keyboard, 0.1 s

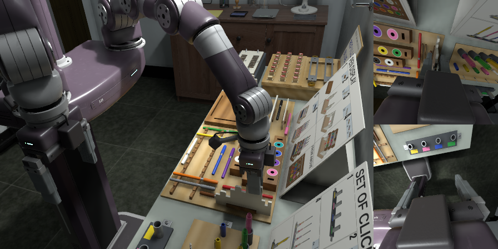R -234 365 400, 0 100 0, -35 0 -94, 94. L 127 555 536, 8 100 -3, -37 0 -93, 20. Base. Camera 1459, -4 56 83, 100 8 0

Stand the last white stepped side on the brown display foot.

L> x20
